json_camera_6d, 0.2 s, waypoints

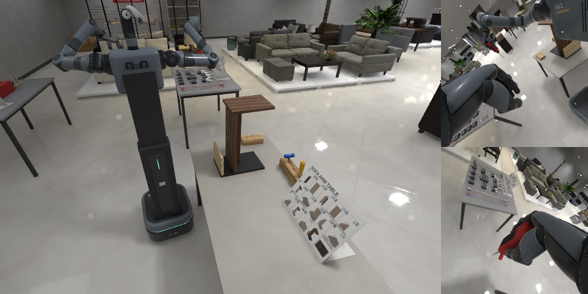R -176 -829 1886, -1 84 55, 33 -52 79, 35, tips 17 25 123, 26 76 125, 6 77 125, -15 70 121. L -784 -712 1708, 14 81 56, -97 23 -10, 11, tips 17 -33 124, 25 -60 125, 6 -60 125, -14 -60 120. Base. Camera 1799, -1 -83 -56
{"right": {"position": [-0.176, -0.829, 1.886], "rotation": [-0.944, -0.186, 0.271, 0.329, -0.516, 0.791], "gripper": 0.035, "thumb": [0.017, 0.025, 0.123], "index": [0.026, 0.076, 0.125], "middle": [0.006, 0.077, 0.125], "ring": [-0.015, 0.070, 0.121]}, "left": {"position": [-0.784, -0.712, 1.708], "rotation": [0.208, 0.534, -0.820, -0.969, 0.228, -0.097], "gripper": 0.011, "thumb": [0.017, -0.033, 0.124], "index": [0.025, -0.060, 0.125], "middle": [0.006, -0.060, 0.125], "ring": [-0.014, -0.060, 0.120]}, "base": [0.000, 0.000, 0.000]}

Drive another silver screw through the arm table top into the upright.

{"right": {"position": [-0.177, -0.830, 1.885], "rotation": [-0.944, -0.185, 0.272, 0.329, -0.517, 0.791], "gripper": 0.020, "thumb": [0.024, 0.069, 0.102], "index": [0.024, 0.046, 0.115], "middle": [0.006, 0.060, 0.119], "ring": [-0.015, 0.070, 0.121]}, "left": {"position": [-0.785, -0.712, 1.708], "rotation": [0.208, 0.534, -0.820, -0.969, 0.229, -0.097], "gripper": 0.011, "thumb": [0.017, -0.033, 0.124], "index": [0.024, -0.061, 0.125], "middle": [0.006, -0.060, 0.125], "ring": [-0.014, -0.060, 0.121]}, "base": [0.000, 0.000, 0.000]}
